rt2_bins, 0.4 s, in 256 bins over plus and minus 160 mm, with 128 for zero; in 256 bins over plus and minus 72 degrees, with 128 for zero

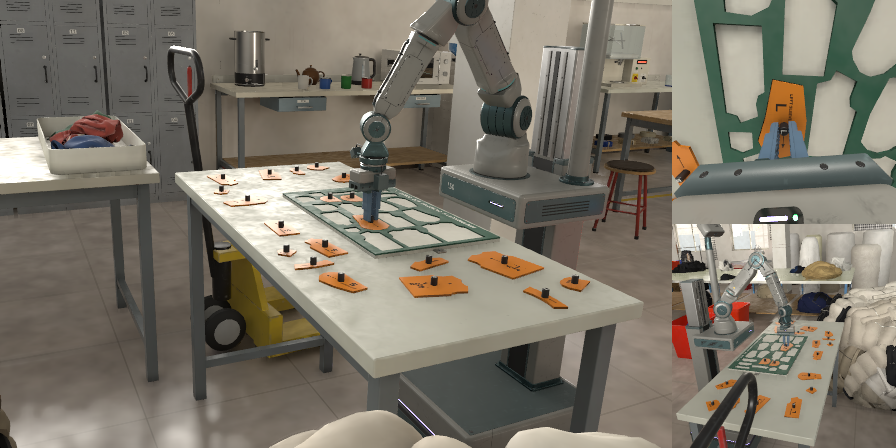R 477 26 852, -1 0 -100, -99 -13 1, 13. Base. Camera 1275 1430 1329, -43 -85 -30, -90 44 4

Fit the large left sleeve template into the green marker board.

0 128 128 127 128 128 128 200 128 128 128
